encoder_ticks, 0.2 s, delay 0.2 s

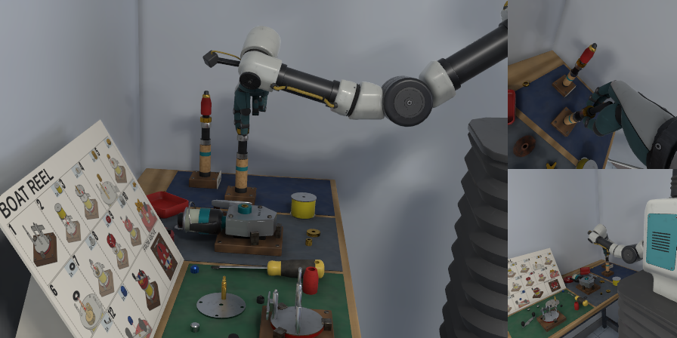R joints 49 -10 56 -43 -94 71, 620 -236 978, 0 0 -100, 32 -95 0, 20, tips 16 30 124, 24 65 125, 6 64 125, -10 42 57, -22 41 52. Torso joints 396. Base. Camera 368 1145 1334, 15 -94 -31, -98 -17 4
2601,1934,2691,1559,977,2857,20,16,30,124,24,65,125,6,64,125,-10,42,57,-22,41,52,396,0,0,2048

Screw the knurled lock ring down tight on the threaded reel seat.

2722,1938,2461,1573,888,3158,7,16,30,124,24,65,125,6,64,125,-10,43,56,-22,41,52,396,0,0,2048
